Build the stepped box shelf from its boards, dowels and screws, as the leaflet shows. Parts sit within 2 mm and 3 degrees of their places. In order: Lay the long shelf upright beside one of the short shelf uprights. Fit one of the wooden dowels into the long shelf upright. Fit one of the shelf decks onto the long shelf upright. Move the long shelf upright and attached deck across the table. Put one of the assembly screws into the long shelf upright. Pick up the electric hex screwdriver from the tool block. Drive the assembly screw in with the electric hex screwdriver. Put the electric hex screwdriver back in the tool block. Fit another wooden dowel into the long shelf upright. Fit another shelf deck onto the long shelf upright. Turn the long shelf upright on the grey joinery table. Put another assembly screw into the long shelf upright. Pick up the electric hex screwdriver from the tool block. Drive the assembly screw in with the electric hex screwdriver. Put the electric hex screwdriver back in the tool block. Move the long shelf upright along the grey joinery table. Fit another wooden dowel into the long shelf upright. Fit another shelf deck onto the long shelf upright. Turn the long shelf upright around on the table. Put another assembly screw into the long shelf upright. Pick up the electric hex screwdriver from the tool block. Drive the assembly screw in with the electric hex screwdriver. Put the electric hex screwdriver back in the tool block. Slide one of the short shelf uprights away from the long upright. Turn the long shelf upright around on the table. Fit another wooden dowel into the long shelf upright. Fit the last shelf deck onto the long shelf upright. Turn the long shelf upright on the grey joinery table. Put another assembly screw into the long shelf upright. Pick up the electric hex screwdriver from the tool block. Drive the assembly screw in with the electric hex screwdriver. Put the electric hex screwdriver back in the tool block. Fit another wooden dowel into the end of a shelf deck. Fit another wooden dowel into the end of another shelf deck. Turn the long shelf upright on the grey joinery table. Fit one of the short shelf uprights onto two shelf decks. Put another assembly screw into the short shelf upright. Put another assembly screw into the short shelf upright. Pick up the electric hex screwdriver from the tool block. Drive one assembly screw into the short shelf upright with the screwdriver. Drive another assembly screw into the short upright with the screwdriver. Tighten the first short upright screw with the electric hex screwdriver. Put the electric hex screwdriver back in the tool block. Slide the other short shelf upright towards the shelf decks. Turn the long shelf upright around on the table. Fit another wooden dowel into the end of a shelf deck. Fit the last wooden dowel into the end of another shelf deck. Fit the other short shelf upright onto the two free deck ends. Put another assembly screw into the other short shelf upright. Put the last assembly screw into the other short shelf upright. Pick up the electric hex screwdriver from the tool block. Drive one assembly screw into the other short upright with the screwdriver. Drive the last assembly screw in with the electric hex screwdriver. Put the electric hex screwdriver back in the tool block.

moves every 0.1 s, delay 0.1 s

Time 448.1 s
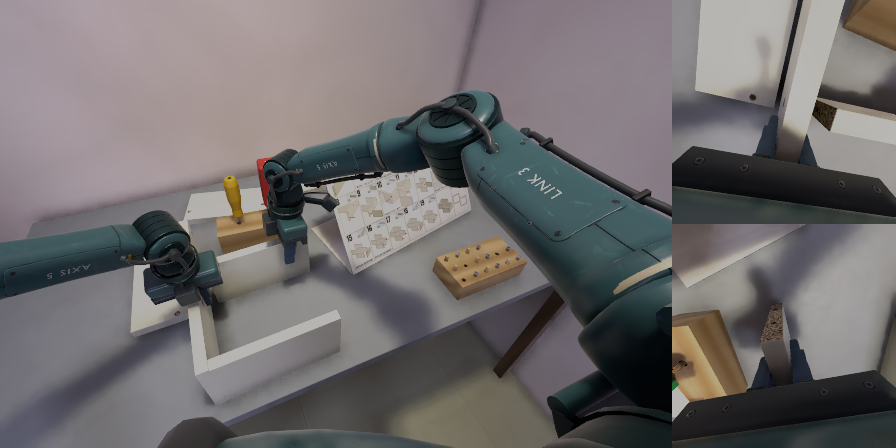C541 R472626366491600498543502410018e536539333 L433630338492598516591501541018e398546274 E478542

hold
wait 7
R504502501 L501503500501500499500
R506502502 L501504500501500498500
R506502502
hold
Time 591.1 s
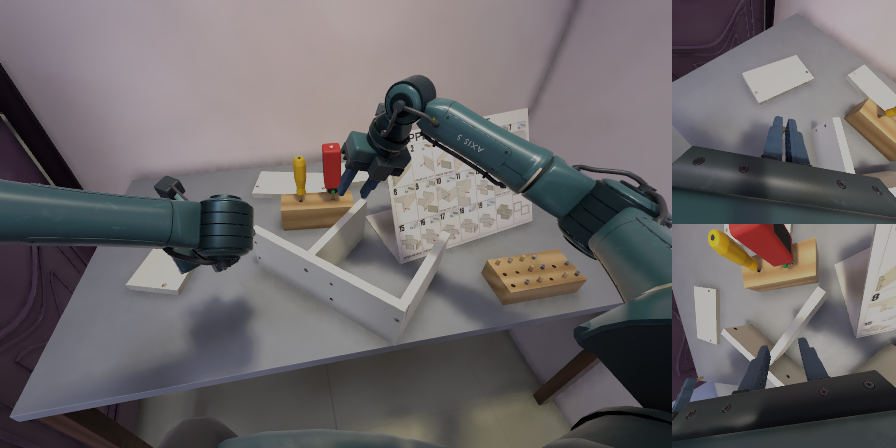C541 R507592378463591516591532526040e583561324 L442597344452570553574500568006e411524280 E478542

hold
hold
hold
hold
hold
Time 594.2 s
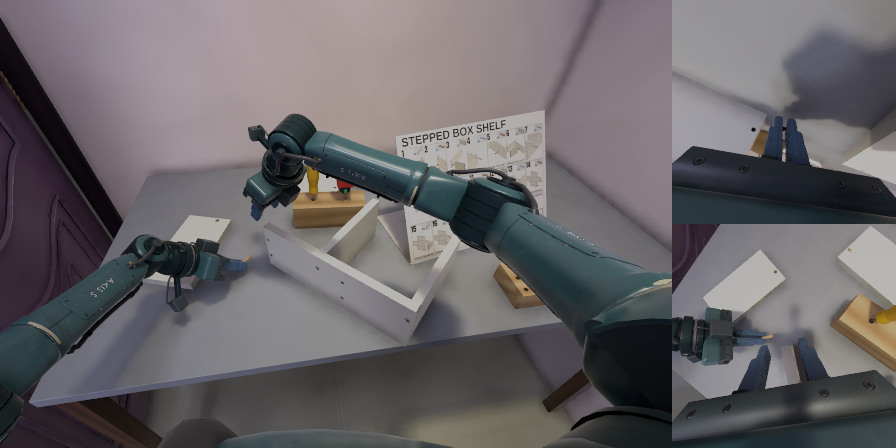C541 R461602377461588528558500581040e551564329 L446638370554568549420523556006e414576272 E478542

hold
hold
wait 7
R503508505
R507517510
R508526510499500500500
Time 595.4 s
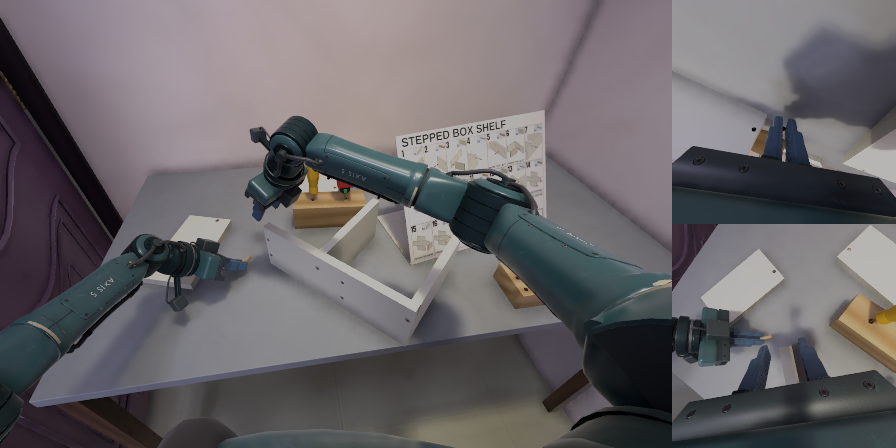C541 R462604379461587528558500581040e551564329 L446638370554569549421523556006e414576272 E478542

R505529507
R502531503
R502534500500500500500
R503544500
R503551499
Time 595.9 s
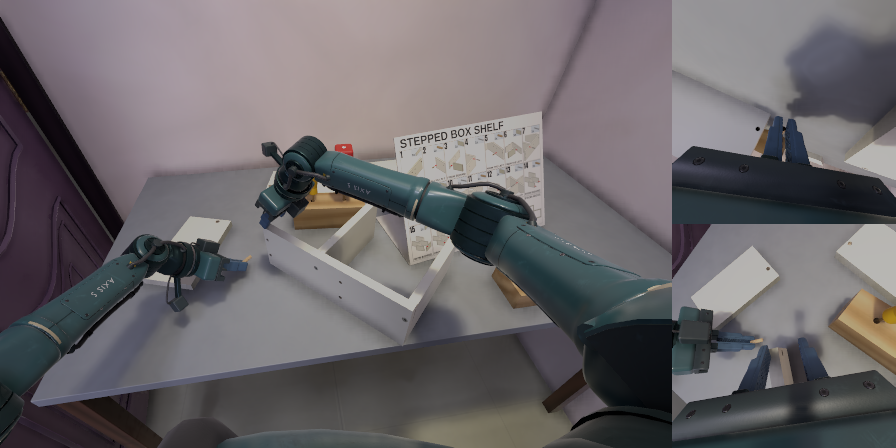C541 R463611383456585529558502582040e551569329 L446637371554569549420522556006e413577274 E478542

R498505504499500500500
hold
hold
hold
hold
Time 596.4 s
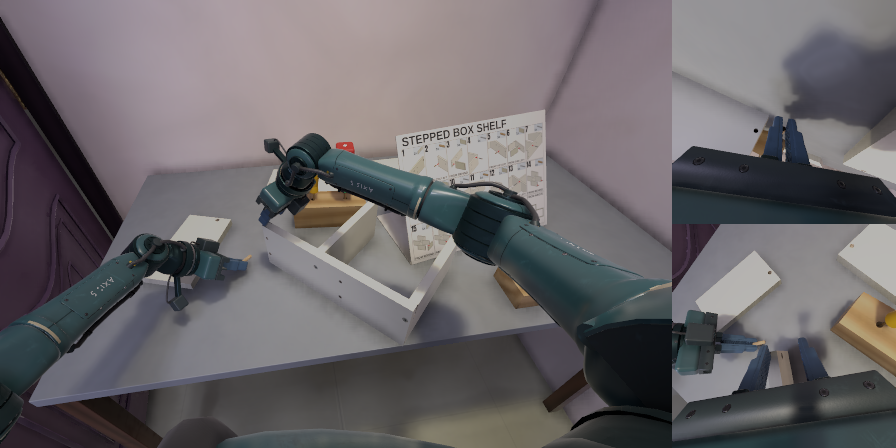C541 R463611383454584528558504582040e552568328 L446638370554569549421523556006e413576272 E478542

hold
hold
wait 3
R500499498
R498494496
R495492492
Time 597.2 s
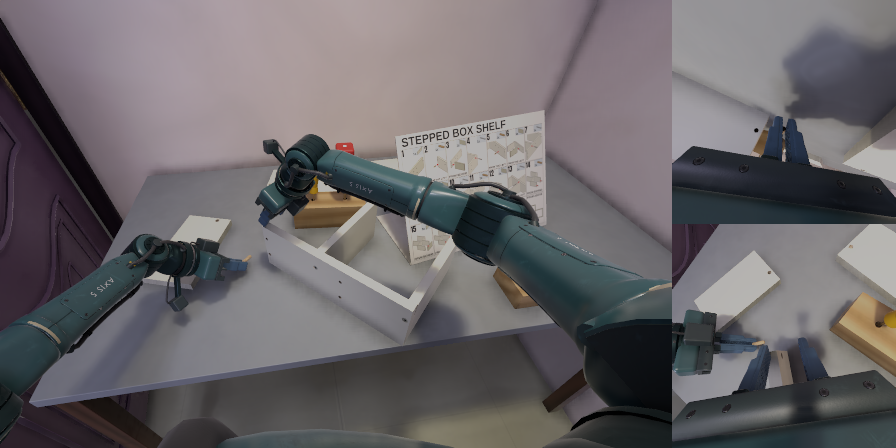C541 R463611383455584528558504582040e552568328 L446638370554569549421523556006e413576272 E478542

R493493490
R495497493
hold
hold
hold
hold
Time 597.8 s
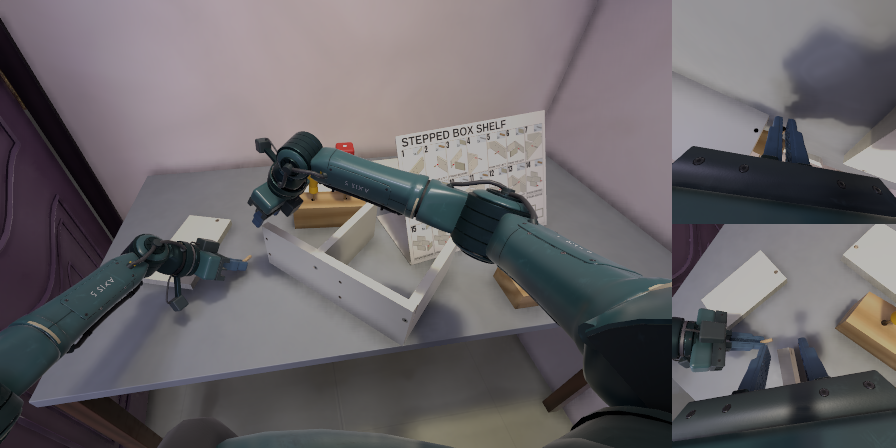C541 R460608379455585528558503582040e552568328 L446638370554569549421523556006e414576272 E478542

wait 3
R500493499500500498500 L499501500
R500487497501501496500 L499501500500501500500
R499484496501501496500 L499501499
R500488496500500497500
R500493498500500498500
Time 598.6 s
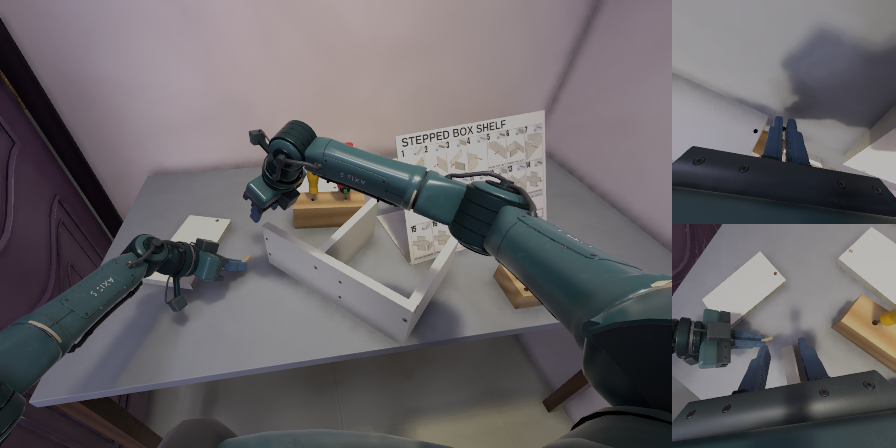C541 R460603378460587529558500581040e551565329 L446638370554569548421523557006e414576272 E478542

R500498499
hold
hold
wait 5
R500510502500500501500
R500521503500500502500
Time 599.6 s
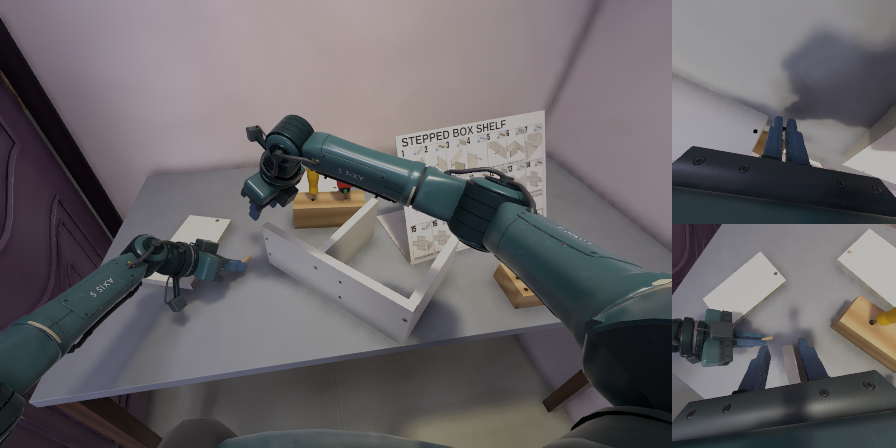C541 R460602377461587529558499581040e550564330 L446638370554569548421523557006e414576272 E478542

R500530502500500502500
R500531500
R501529499
R501524500
R500514500
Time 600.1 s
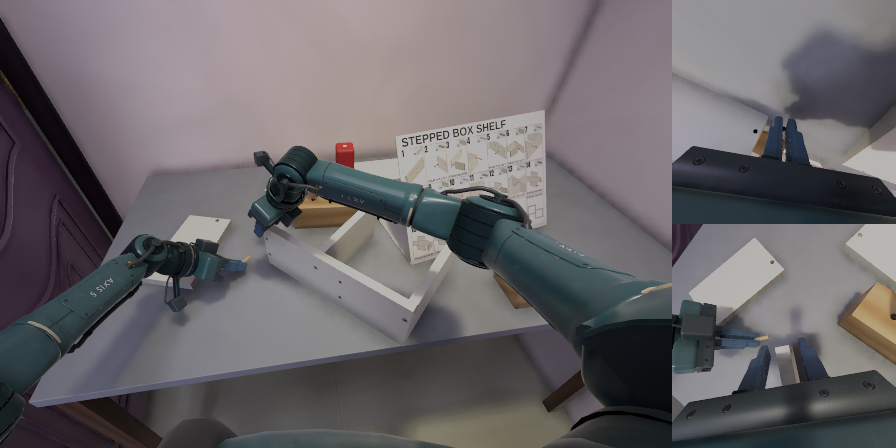C541 R460616378459586529558500581040e551570327 L446638370554569548421523557006e414576272 E478542

hold
hold
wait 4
R501499501
hold
hold
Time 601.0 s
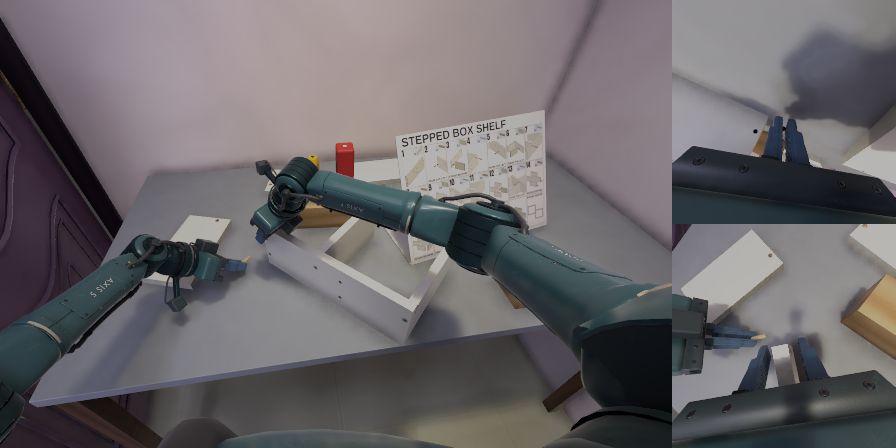C541 R460619378459586529559500581040e550571326 L446638370554569548421523557006e414576272 E478542

hold
R500500500500500500460
hold
hold
hold
hold
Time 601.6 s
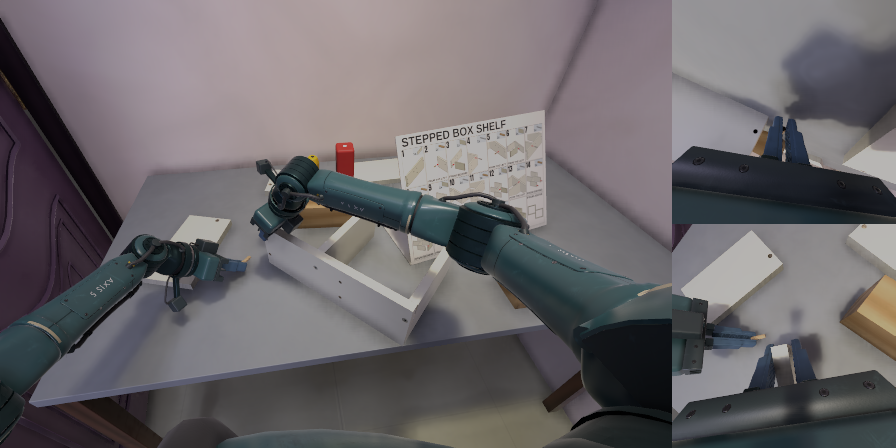C541 R461619378459586529558500581022e550571326 L446638370554569548421523557006e414576272 E478542

hold
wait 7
L510498498
L519495496
L522495494
L520495495500501500500
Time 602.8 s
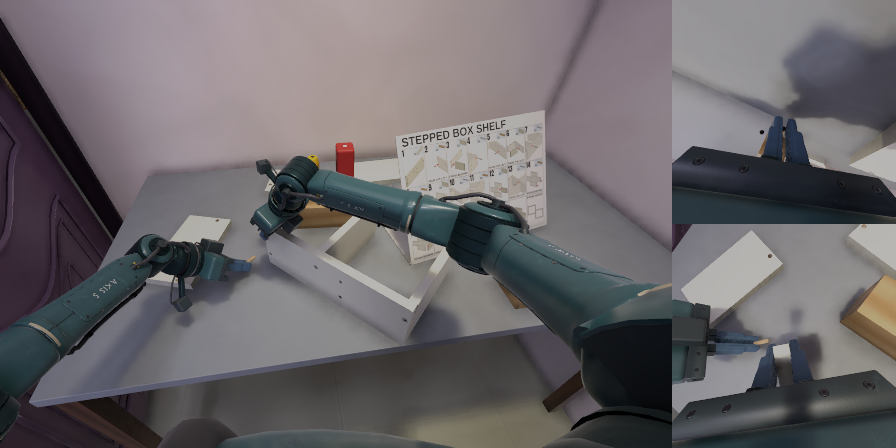C541 R461619378459586530559500581018e550571326 L450637369554569548421523557006e413577271 E478542

L517496500
L512498505
L508500507
L505500507
hold
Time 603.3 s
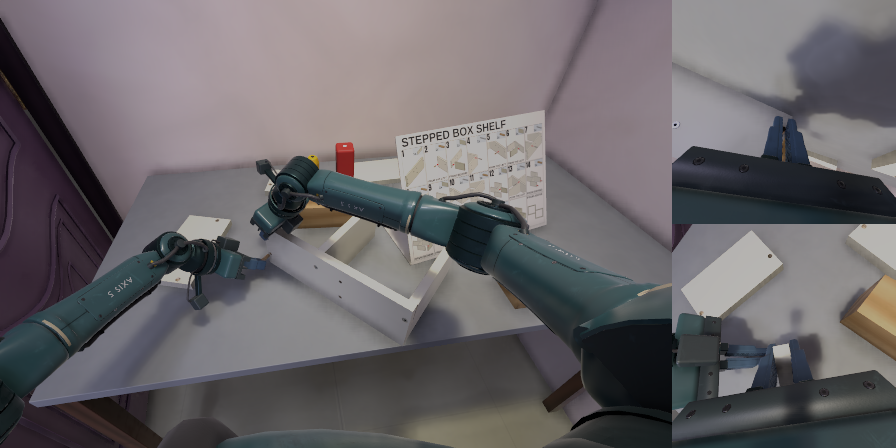C541 R461619378459586530559500581018e550571326 L458636369555569548421523558006e414576273 E478542

L501500501
hold
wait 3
L501500501
hold
hold
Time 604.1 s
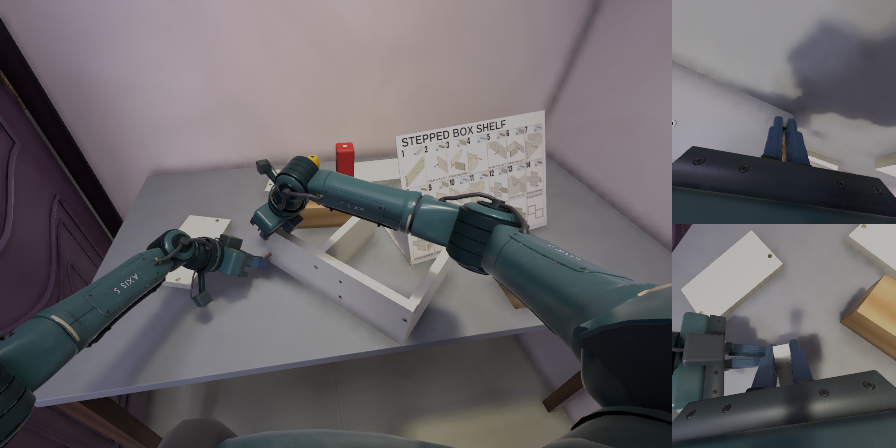C541 R461619378459586530559500581018e550571326 L458636371555569548421523558006e416576274 E478542

hold
R499501498499499501500 L502500502
R498501497498499501500 L503500504
R497501495497499502500 L504500505
R496501494496499503500 L505500506
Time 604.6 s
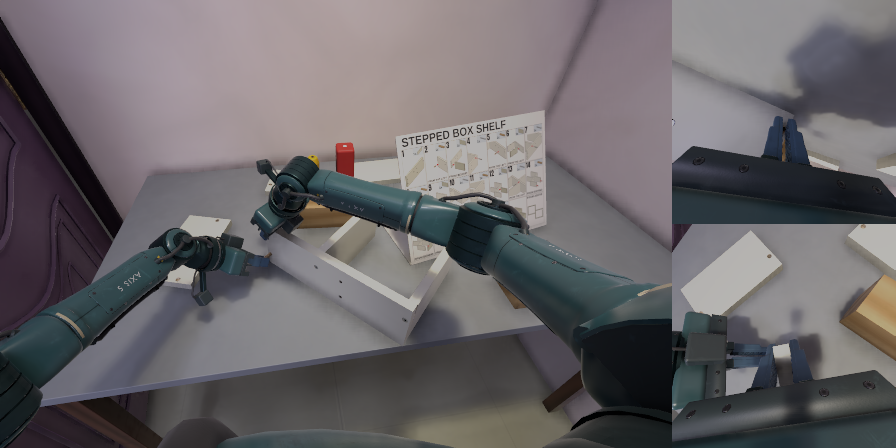C541 R461619379459586530559500581018e550571327 L459636371555569547422523558006e417576274 E478542

R495501493495499504500 L506500507
R494500491494499504500 L506500507
R492501489494498505500 L507500508501499499500
R491501488493498505500 L507500509
hold
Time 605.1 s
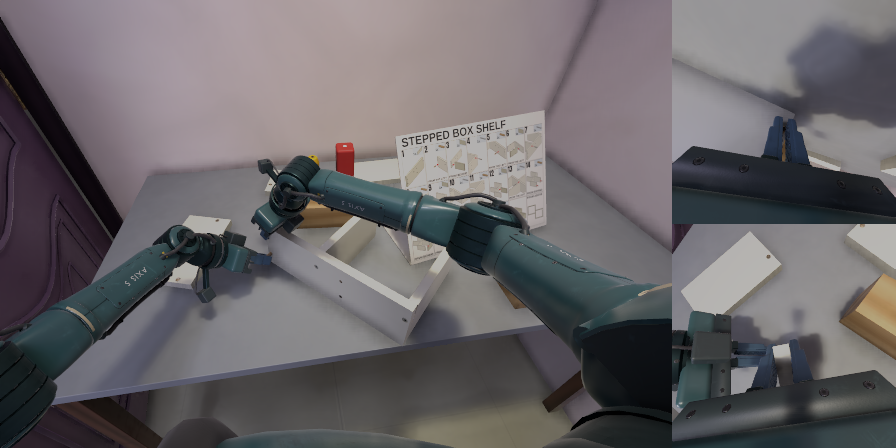C541 R461619379458586529559501580018e550572326 L460636373555569547422523558006e420575276 E478542

R491501488493498505500
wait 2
R492501489495498504500 L504500505
R494501492497498502500 L503500503501499500500
R496501494498498501500 L502500502
R498500496500498500500 L501500500
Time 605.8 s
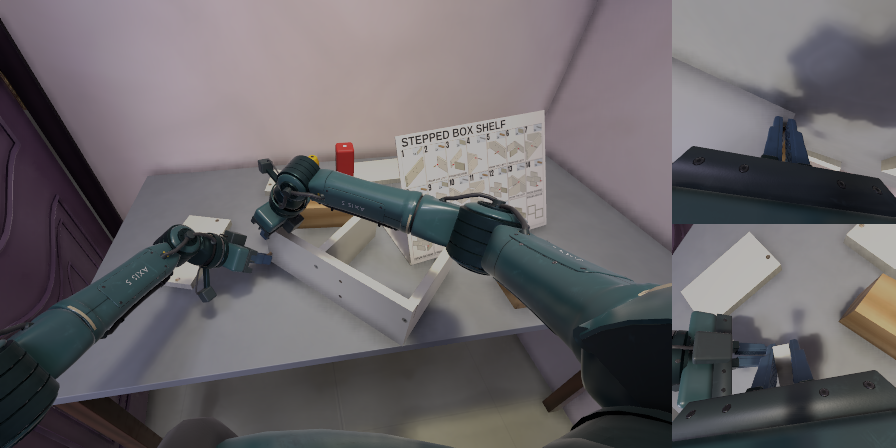C541 R461619379458586529560501580018e550571326 L460636373555569547422523558006e421575276 E478542

R499500499502498499500 L500500499500500501500
R501500501503499498500 L499500498
R502500502503499498500
hold
hold
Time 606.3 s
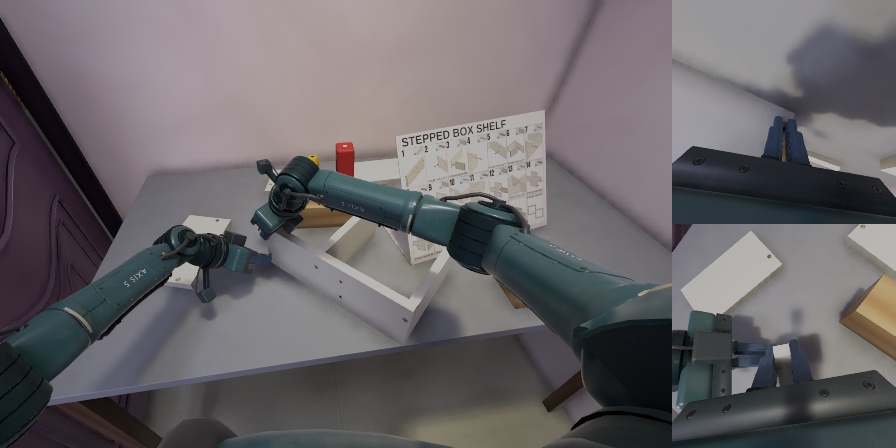C541 R461619378459586530559500581018e551571326 L460636372554569547421522557006e419575276 E478542

R501500501501499499500
R499500500500499500522 L500500500500500499517
R499500499
hold
hold
hold
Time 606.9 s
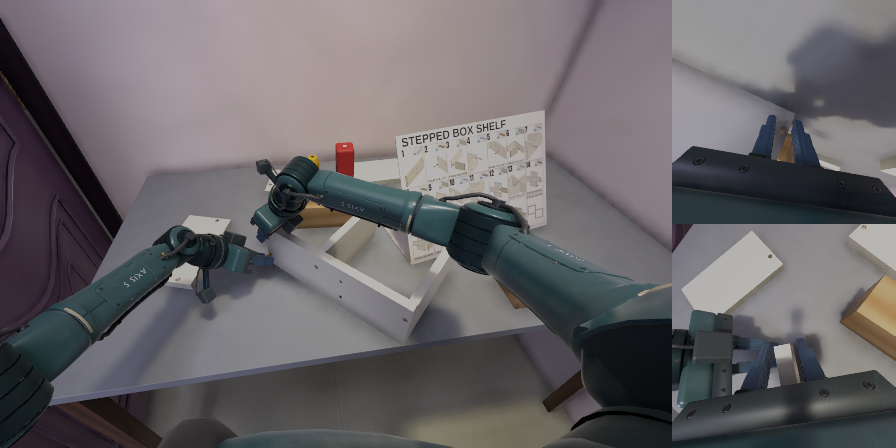C541 R461619378458586530558500581036e550571326 L460636372555569547422523558023e419575276 E478542

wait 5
R500498500 L500499500
R500488500 L495496494
R500475500 L490492488
R499463500 L488486485
R498457500 L490481486
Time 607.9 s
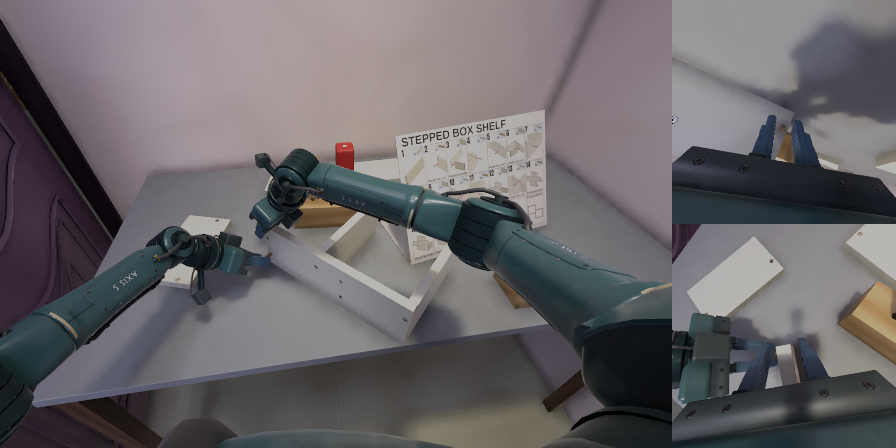C541 R461616378458586530558500581040e551569327 L458635371555569547421523557023e414575273 E478542

R499463500 L492480489
R500473500 L494484492
R500486500 L497491496
hold
hold
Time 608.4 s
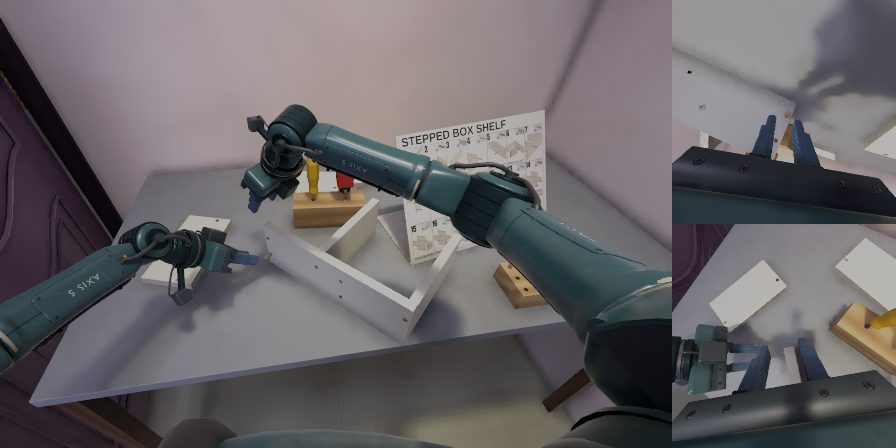C541 R461598378458586530558500581040e551562330 L454626365555569547421523557023e403572268 E478542

hold
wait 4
B500499501
B500495504
B501490510
B501484515
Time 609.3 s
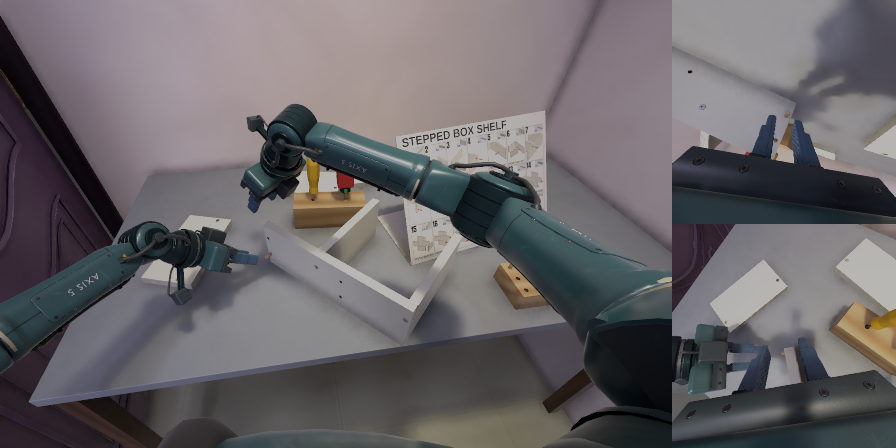C541 R460597378458586530558500581040e551562330 L454626365555569547422523557023e404572268 E478542

B502479520
R500500500 B503475524
B503471528
L500500500 B503468532
B504466534
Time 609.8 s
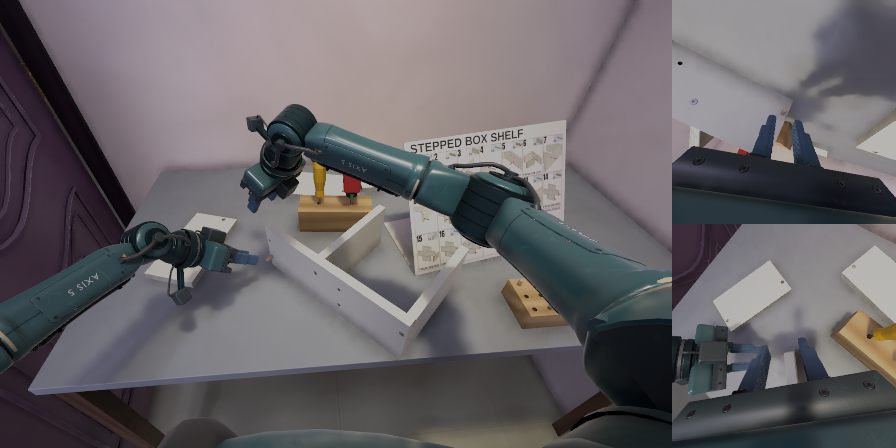C541 R460597378459586530558500581040e551562330 L454626365555569547422523558023e404572268 E478542

B504465535
B504464536
B504464536
R500500500 B504464535
B504466533
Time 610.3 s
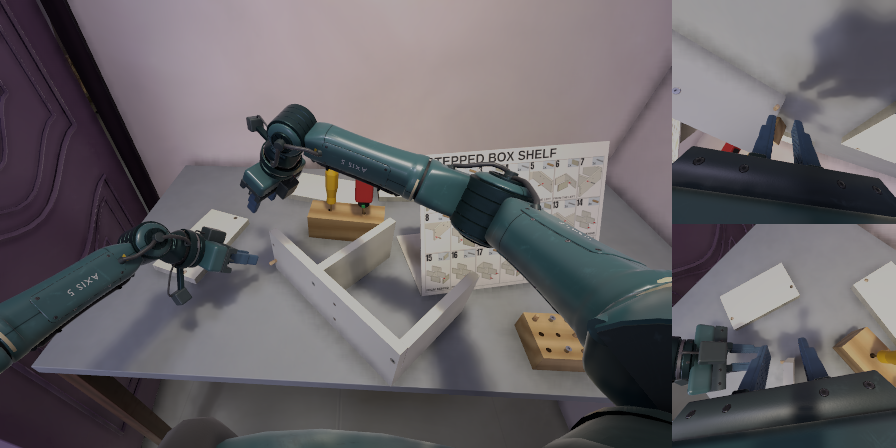C541 R460597378458586530558500581040e551562332 L454626364555569547422523557023e404572268 E478542

B503469531
B503472528
B502476524
B502480519
B502485515
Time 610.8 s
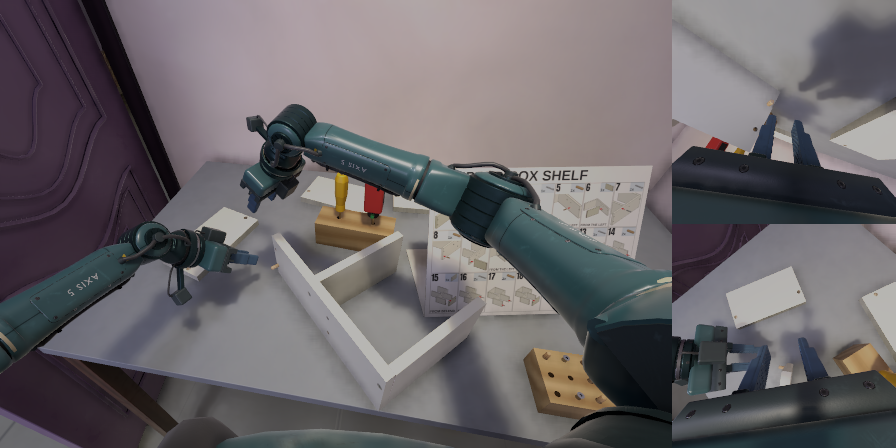C541 R460597378458586530558500581040e551562331 L454626365555569547422523557023e404572268 E478542

B501490510
hold
hold
hold
hold
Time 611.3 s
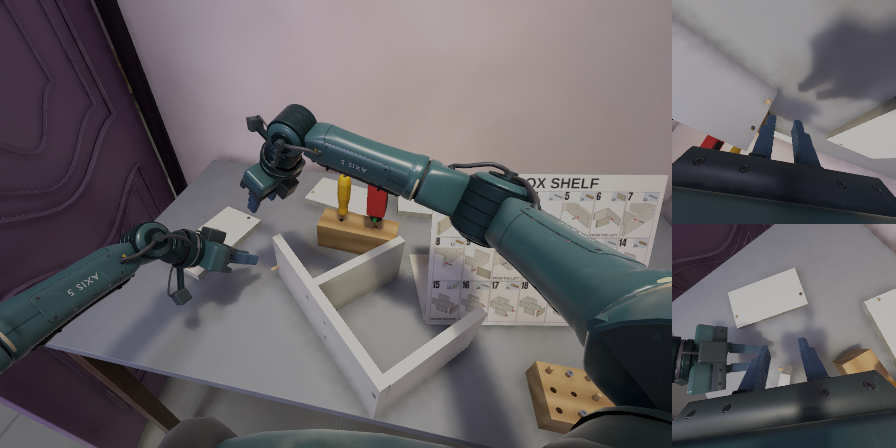C541 R460597378458586530558500581040e551562330 L454626364555569547421523557023e403572268 E478542

hold
R513493502500497498540
R527485505500493495500
R540478508500490493500
R547475508500489493500
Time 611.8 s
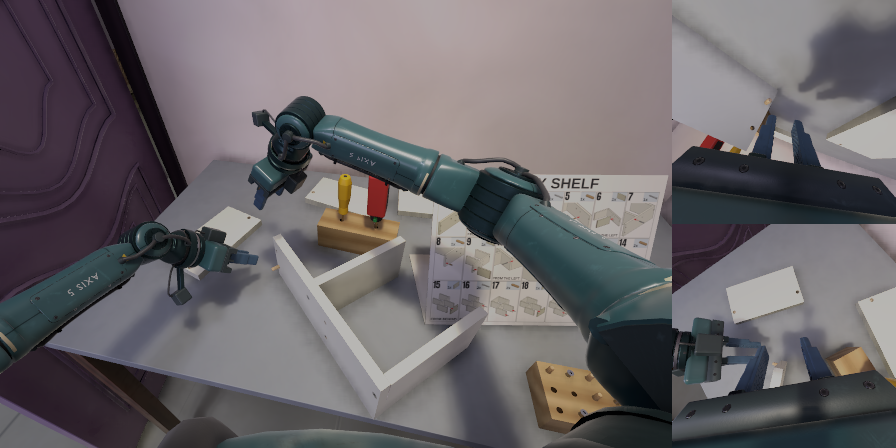C541 R466594379460587528554498584050e555560331 L454626364555569547422523558023e403572268 E478542

R551476509500488492500
R553477510500487492500
R554480511500487492500
R555482512500488492500
R555484512500488492500
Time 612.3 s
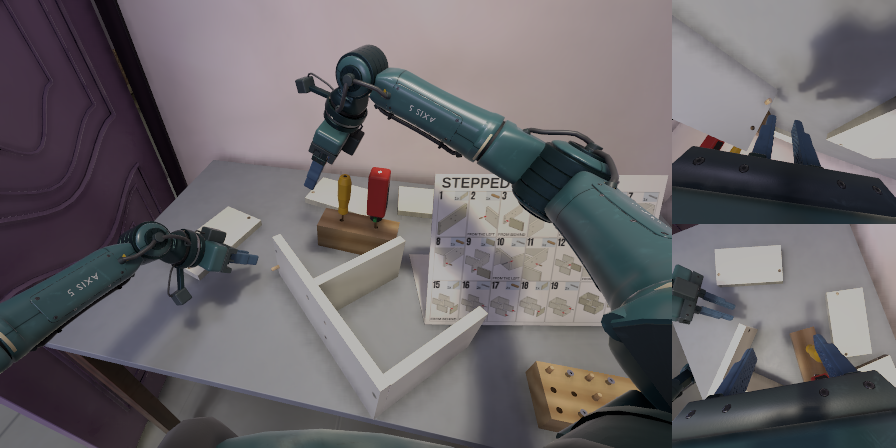C541 R493582385467592520533491594080e570552331 L454626364555569547422523558023e403572268 E478542

R556486512500487492500
R557489512499487492500
R557492513499487492500
R557496513500486491500
R558499512500486491500
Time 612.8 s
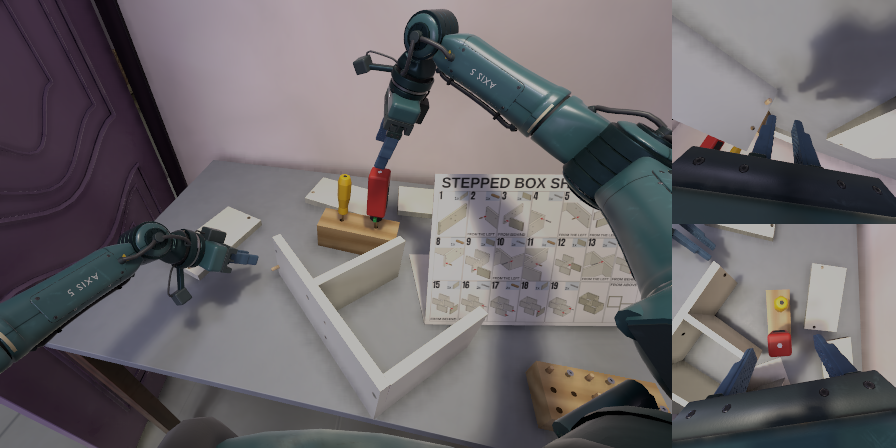C541 R524575392476596513508488599080e582545328 L454626364555569547422523557023e403572268 E478542

R558502512500486491500
R558505512501485491500
R558510512501485490500
R557513511500485490500
R556519510500484490500
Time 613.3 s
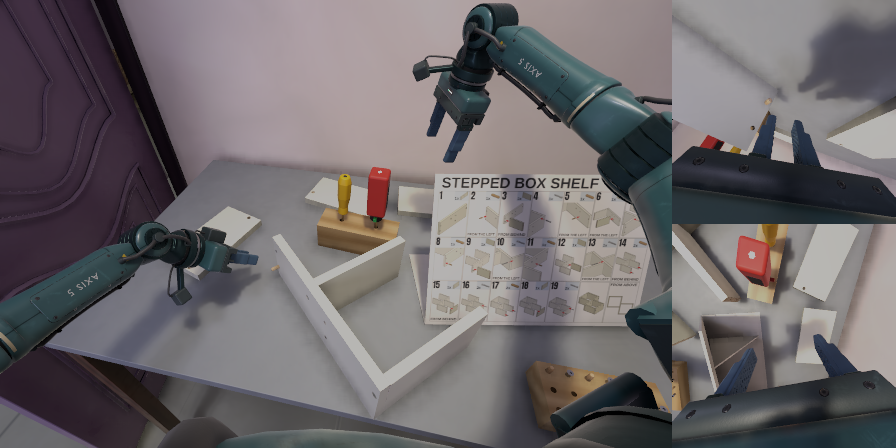C541 R552576398488599510481488598080e588542325 L454626364555569547422523557023e403572268 E478542

R553524509500484490500
R551530507500484490500
R548534506501484490500
R543539504501484490500
R537540502500485491500
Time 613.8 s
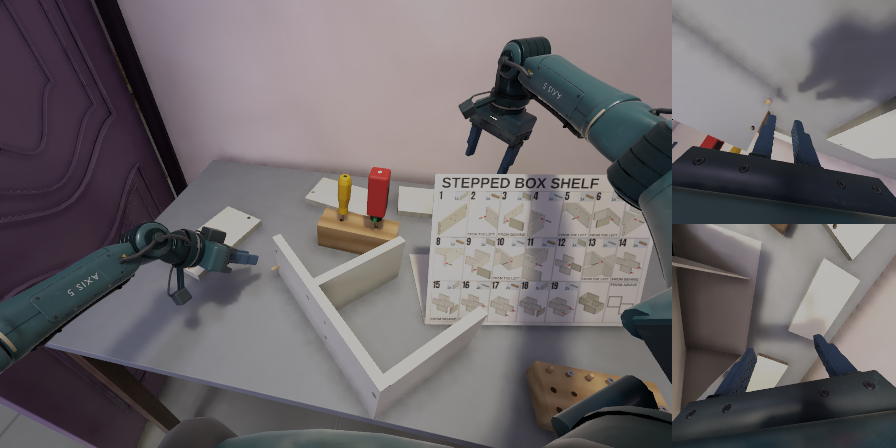C541 R581589403503600509452494588080e591544323 L454626364555569547422523557023e403572268 E478542

R527535500500488493500
R518526500500491495500
R509514499500495497500
R503504500
R500500500
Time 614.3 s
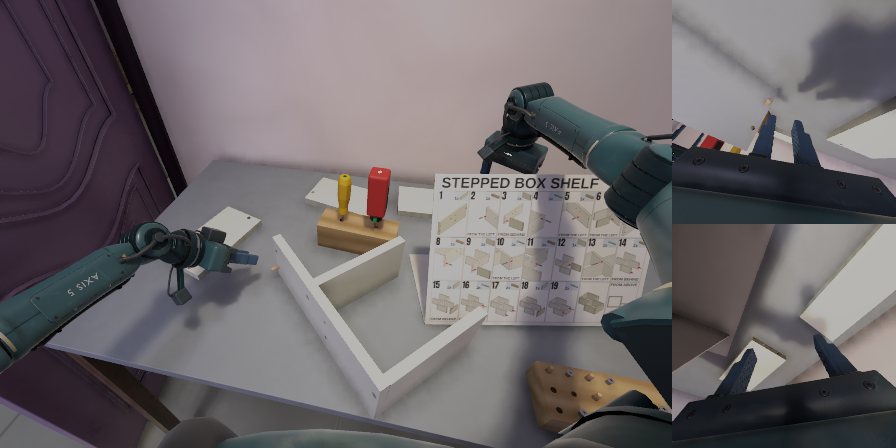C541 R596607404514598511434501575080e592549322 L454626364555569547421523557023e403572268 E478542

hold
hold
hold
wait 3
R506487496500501501500
R513473492499502502500
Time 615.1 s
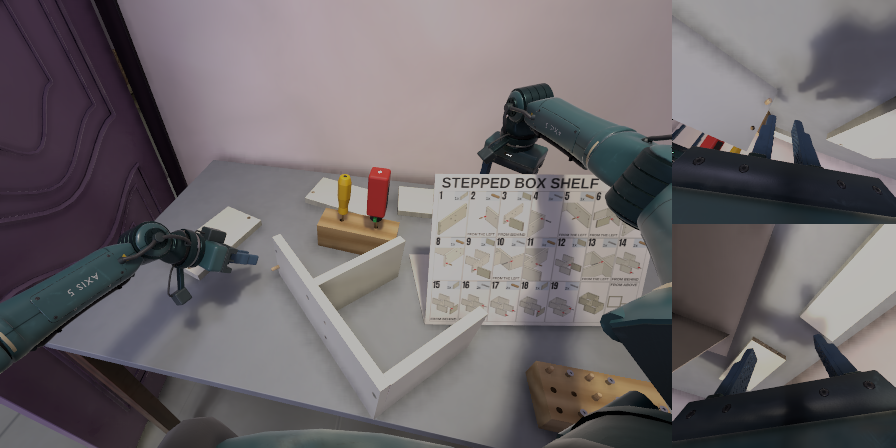C541 R596607404514598511433501574080e592549322 L454626364555569547422523557023e403572268 E478542

R521462487499504504500
R526461484499505506500
R526469484498505506500
R521481486498504505500
R512492492
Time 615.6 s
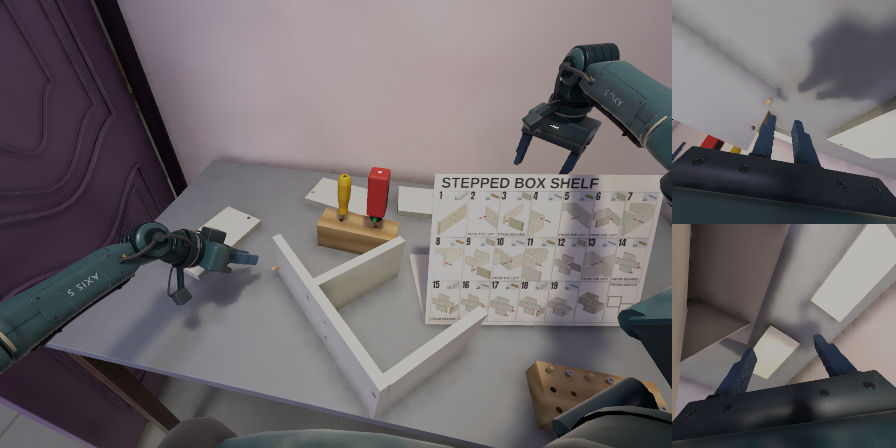C541 R607590397507599509439497579080e600542317 L454626365555569547422523558023e403572268 E478542

hold
hold
hold
R500500500
B499499501
B496496504
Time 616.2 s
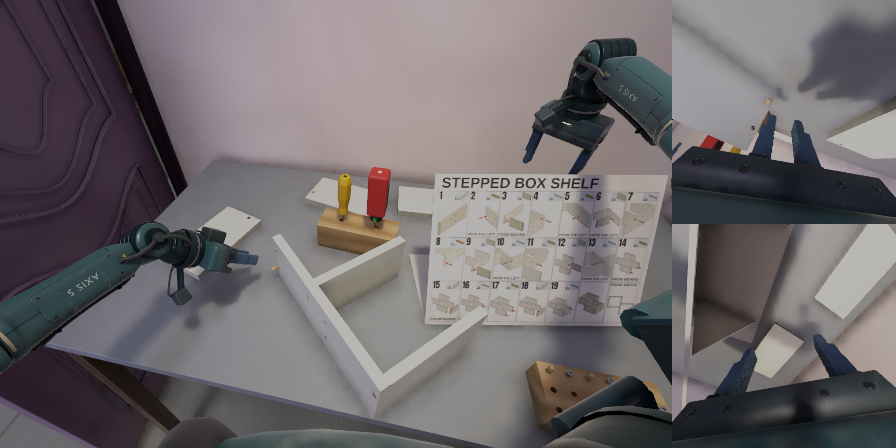C541 R611588395505600508440497580080e602541316 L454626364555569547422523557023e403572268 E478542

B491492509
B486486515
B481481520
B477477524
B474474527
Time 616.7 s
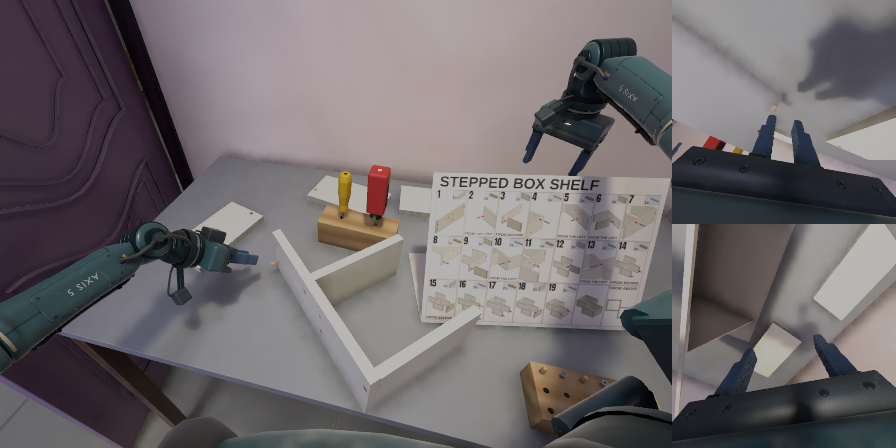C541 R611588395505600508440497580080e602541316 L454626364555569547422523558023e403572268 E478542

B471471531
B468467534
B465465537
B464463539
B463462540
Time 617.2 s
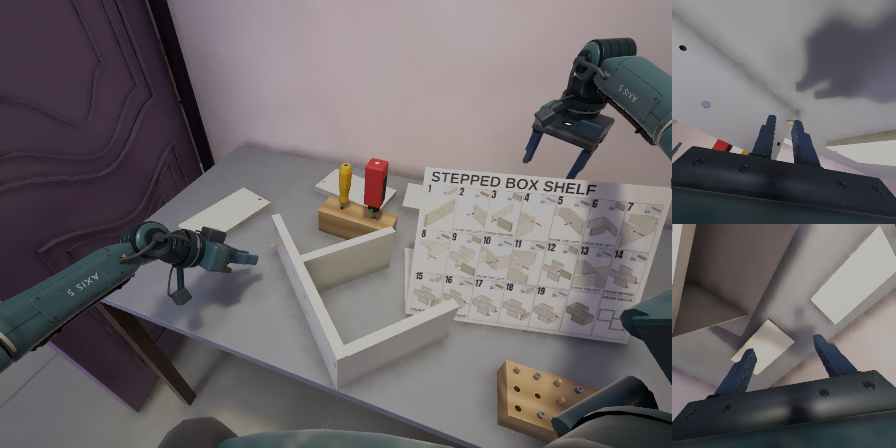C541 R611588395505600508440497580080e603541316 L454626364555569547422523558023e405572266 E478542

B462461541
B462461541
B463461540
B464463539
B465465537
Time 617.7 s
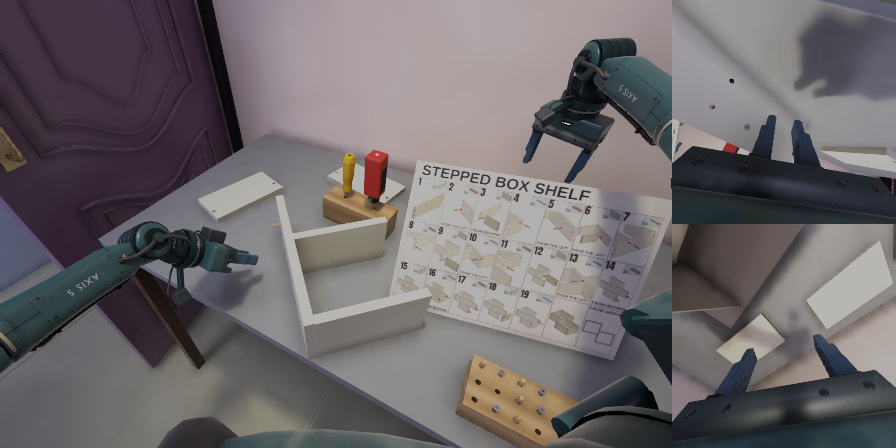C541 R611588395505600508440497580080e603541316 L454626365555569547422523558023e405572266 E478542

B467467534
B471470531
B474473528
B477477525
B481482520
